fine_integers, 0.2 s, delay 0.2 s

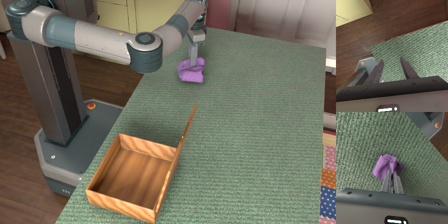R 556 81 56, 0 -1 -100, -58 82 -1, 7. L 473 362 142, 0 0 -100, 99 -12 0, 60. Base. Camera 868 -1028 945, -25 65 -72, 94 35 0
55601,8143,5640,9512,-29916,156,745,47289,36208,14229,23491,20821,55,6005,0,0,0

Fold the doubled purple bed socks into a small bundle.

53718,11205,4512,9790,-29894,-12,2921,47291,36182,14223,23494,20821,62,6005,2,1,4
